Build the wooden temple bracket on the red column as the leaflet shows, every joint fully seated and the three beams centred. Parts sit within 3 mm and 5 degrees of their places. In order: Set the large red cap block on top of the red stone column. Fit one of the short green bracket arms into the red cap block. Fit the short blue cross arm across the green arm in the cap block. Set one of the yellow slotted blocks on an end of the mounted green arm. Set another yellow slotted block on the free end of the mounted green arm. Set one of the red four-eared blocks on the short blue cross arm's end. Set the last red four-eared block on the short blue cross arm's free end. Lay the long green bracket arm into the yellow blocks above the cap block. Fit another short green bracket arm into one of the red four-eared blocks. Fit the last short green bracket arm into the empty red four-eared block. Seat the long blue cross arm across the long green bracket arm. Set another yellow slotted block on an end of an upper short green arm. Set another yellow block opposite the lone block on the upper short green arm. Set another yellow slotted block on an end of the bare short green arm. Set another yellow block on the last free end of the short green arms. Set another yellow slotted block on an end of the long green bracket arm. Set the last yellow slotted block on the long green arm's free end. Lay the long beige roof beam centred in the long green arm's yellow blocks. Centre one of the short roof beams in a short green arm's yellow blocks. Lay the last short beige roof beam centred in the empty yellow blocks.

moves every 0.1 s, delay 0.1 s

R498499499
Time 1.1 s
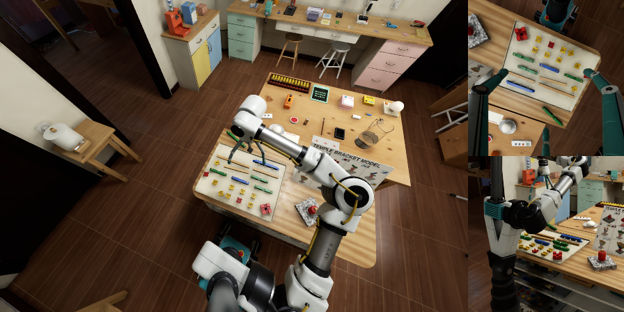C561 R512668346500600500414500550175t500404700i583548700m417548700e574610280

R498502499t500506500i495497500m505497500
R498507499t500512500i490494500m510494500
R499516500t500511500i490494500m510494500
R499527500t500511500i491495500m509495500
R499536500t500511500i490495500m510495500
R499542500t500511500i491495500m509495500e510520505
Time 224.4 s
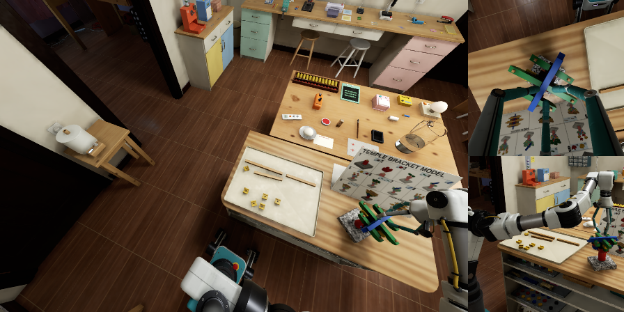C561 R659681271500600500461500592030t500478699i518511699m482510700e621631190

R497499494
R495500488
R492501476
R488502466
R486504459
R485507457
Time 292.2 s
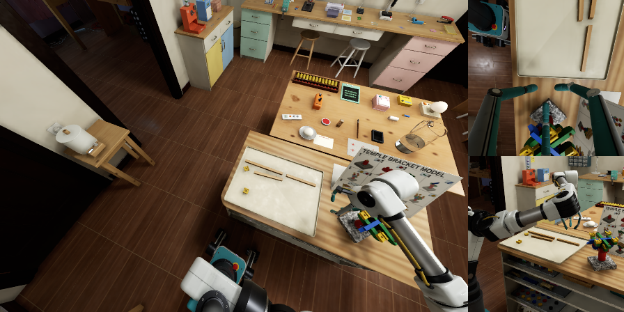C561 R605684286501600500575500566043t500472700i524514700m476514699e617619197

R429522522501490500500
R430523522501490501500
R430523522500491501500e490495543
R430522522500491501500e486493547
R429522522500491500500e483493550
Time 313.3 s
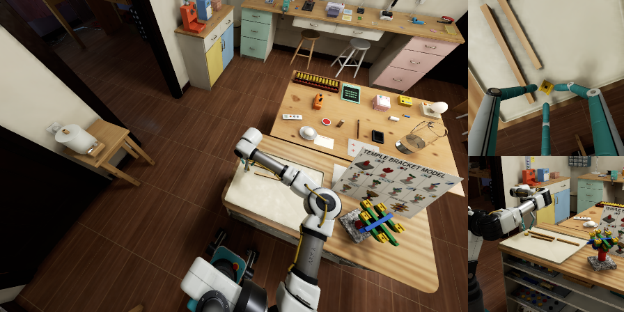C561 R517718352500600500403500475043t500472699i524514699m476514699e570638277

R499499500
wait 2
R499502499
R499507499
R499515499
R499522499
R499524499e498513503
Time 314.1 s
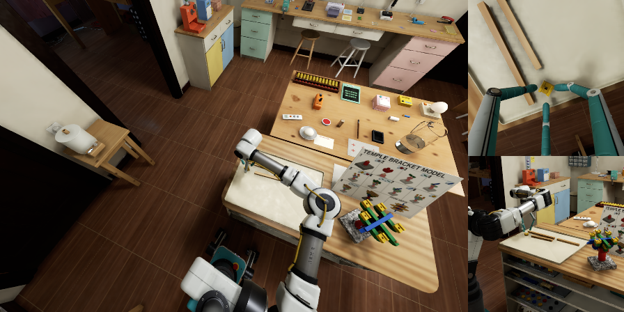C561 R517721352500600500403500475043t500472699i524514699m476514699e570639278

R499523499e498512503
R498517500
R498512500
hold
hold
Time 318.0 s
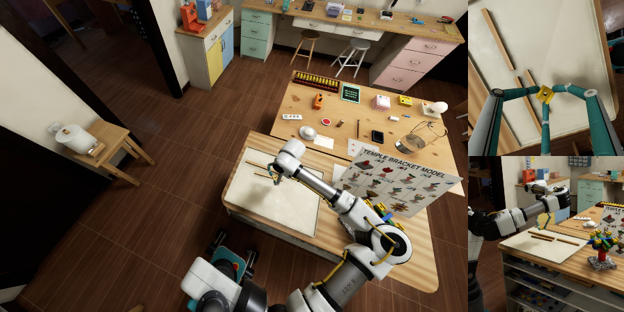C561 R555704326500600500404500470031t500478699i519510699m480511699e603630247

R561476457e530498444
R562477457499498499500e527499443
R561476457500498499500
R561476457500498499500
R561476457500498500500
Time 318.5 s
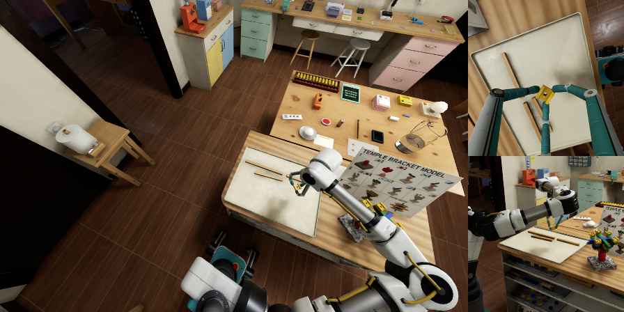C561 R581694308500600500405500468031t500479699i519510699m480511699e617629221

R561477457499498500500e514504449
R561477457499498500500e511505451
R561476457499498500500e509504452
R561476457e506505455
R562477457499498499500
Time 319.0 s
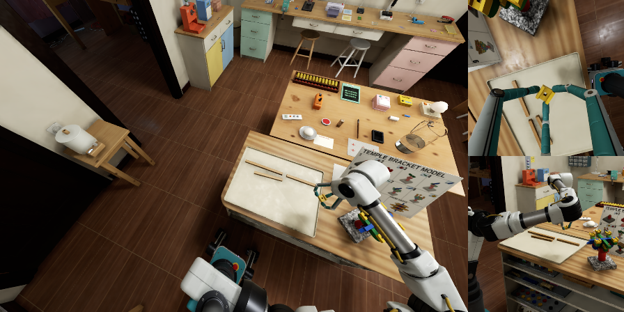C561 R605686292499600500406499465031t500479699i519510699m480511699e621630201

R562480457499498499500
R562485456
R562489456500498500500m507499499
R563493455500498500500e500512467
R564496455e500510470
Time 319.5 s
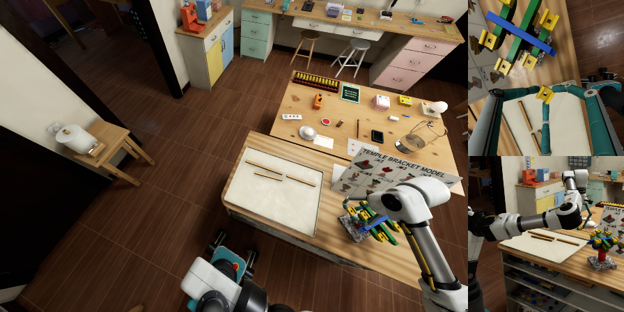C561 R629680276499600500407499463031t500479699i519511699m480511699e622634187

R564498455499498499500i492498498m508498498
R564499456500498499500
R563500456499498499500
R560501457500498499500
R550505464
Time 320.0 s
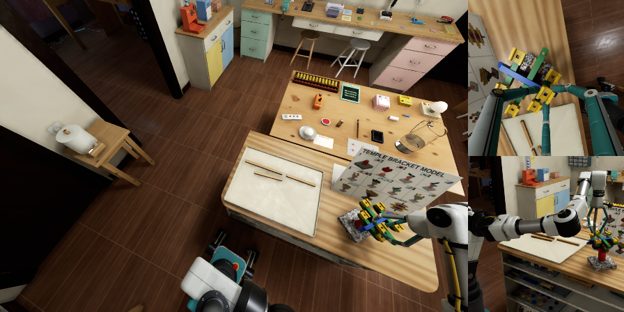C561 R654680259499600499408499461031t500479699i519511699m480512699e621638178

R539511471
R523514482499499499500
R512514491e500503495
hold
R500503499
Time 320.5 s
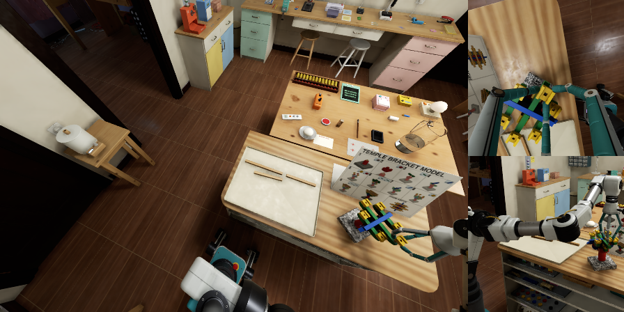C561 R666684250499600499409499460031t500479699i519511699m480512699e621640176

Rm508497498
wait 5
R498498500
hold
hold
R498499500501500500500i492498498
R498501501502500499500
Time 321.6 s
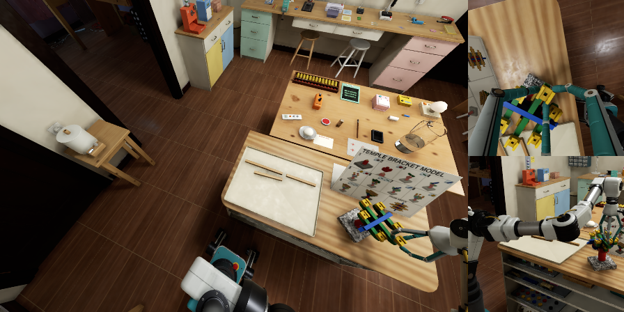C561 R667685250500600499409499459031t500479699i519511699m480511699e621640176

hold
hold
R499500500
R499501500
R499502499
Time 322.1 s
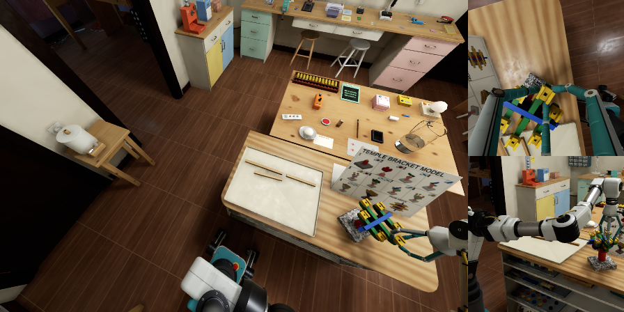C561 R667686250500600500409500459031t500479699i519511699m480511699e621641175

R498503499
R498503500
R498502500
hold
hold
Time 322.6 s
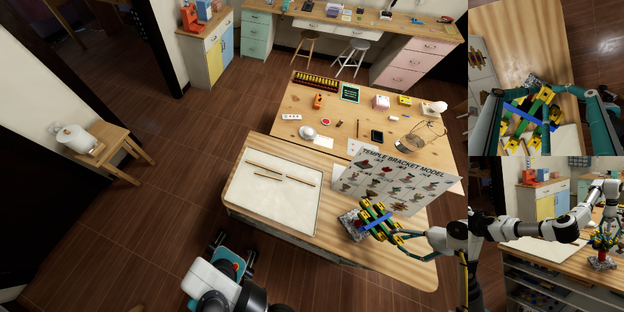C561 R667687251500600500409501459031t500479699i519511699m480511699e621641174

hold
R499499499
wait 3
R498499499t500502500
hold
hold
R499499499i493498498
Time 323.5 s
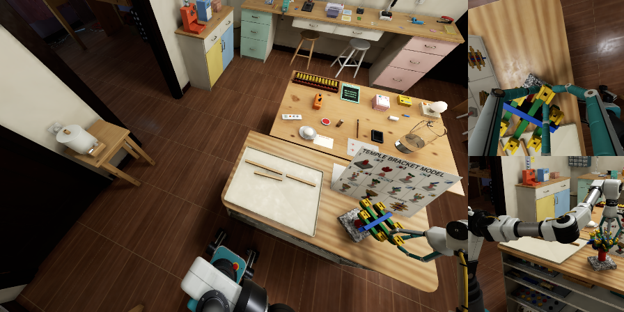C561 R667687250500600500409501459031t500479699i519511699m480511699e621641174

Rm508498498
hold
Ri492498498
R498498500
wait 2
R498499500
R498500500
R498501500
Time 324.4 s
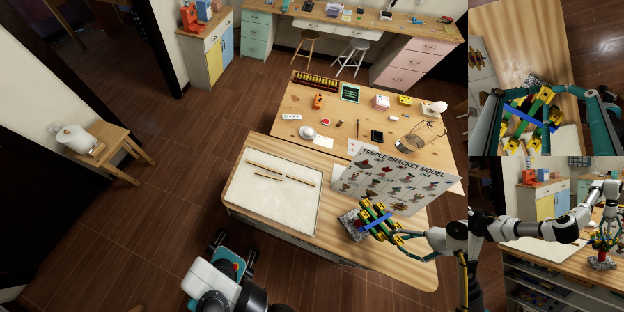C561 R667688250500600500409501459031t500479699i519511699m480511699e621641174

R499502500i493498498
R499501500499499500500
Ri494499499m506498498
R499499501t500501500i498500500m502499500
R499498500500500500500t500499500i501500500m499500500
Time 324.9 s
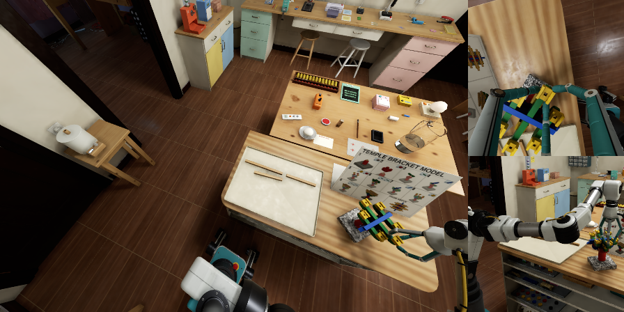C561 R667689250500600500409500459032t500479699i520511699m480512699e621642174

R499498500t500498500i501500500m499501500
Rt500497500i501501500m498501500
Rt500497500i502501500m498501500
Rt500497500i503502500m498502500
Rt500497500
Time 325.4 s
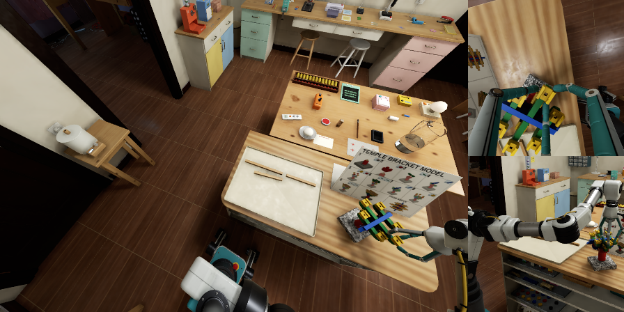C561 R667689250500600500409500459039t500475699i523513700m477513699e621641175

Rm499501500
hold
Rt500499500
R498496500
R498493500
R498486500
R498479499
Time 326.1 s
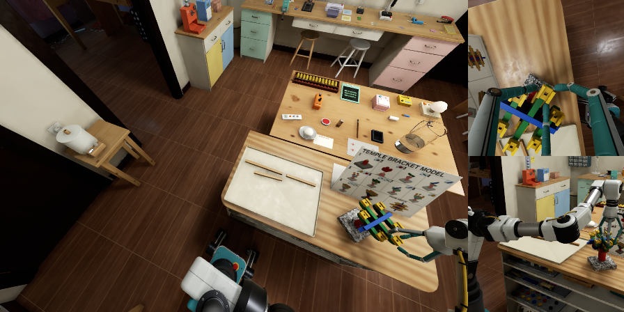C561 R667688251500600500409500459043t500472699i524514700m476514699e621641175

R498476499
R498478500
R498485500
R499491500
hold
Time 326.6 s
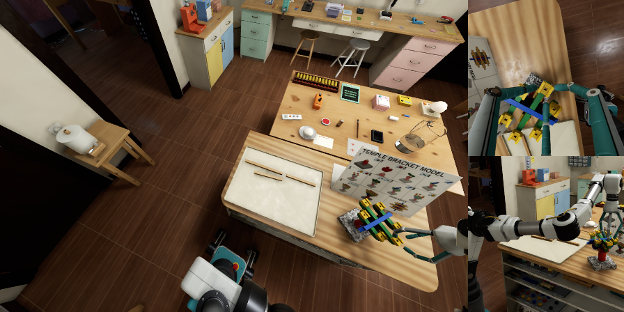C561 R667681251500600500409500459043t500472699i524514700m476514699e621639176

hold
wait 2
R493498504500499500500i499500500m500499500
R485498510500498500500t500504499i494497498m506496498
R472499522500495500500t500502500i498499500m502499500
R460499532500493500500i498499500m501499500e502496511
